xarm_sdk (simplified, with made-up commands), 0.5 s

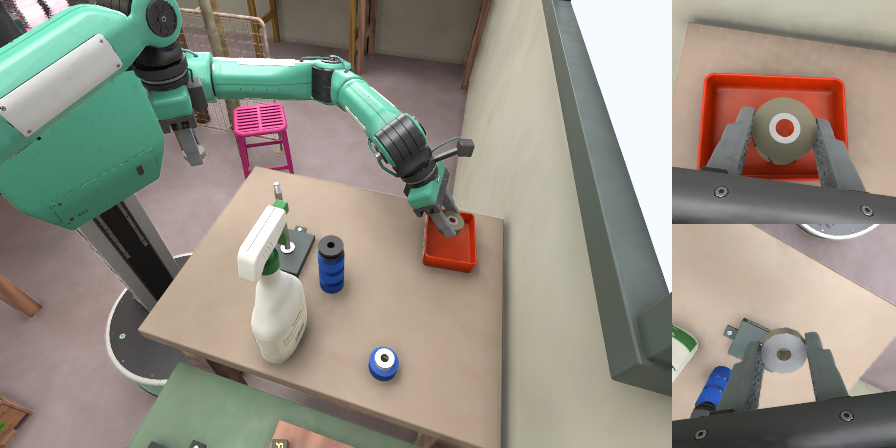R 422 81 250, 0 0 -100, -84 54 0, 34. L 799 361 77, 59 18 -79, 29 -96 0, 47. Base. Camera 902 -155 614, -40 52 -76, 79 61 0
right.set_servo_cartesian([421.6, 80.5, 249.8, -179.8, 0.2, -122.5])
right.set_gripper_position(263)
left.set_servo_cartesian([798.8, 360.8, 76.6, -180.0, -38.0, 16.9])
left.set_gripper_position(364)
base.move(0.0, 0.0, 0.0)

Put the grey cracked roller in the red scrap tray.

right.set_servo_cartesian([421.4, 80.6, 250.1, -179.8, 0.2, -122.5])
right.set_gripper_position(0)
left.set_servo_cartesian([800.1, 363.1, 67.3, -179.9, -38.3, 17.3])
left.set_gripper_position(289)
base.move(0.0, -0.1, 0.0)
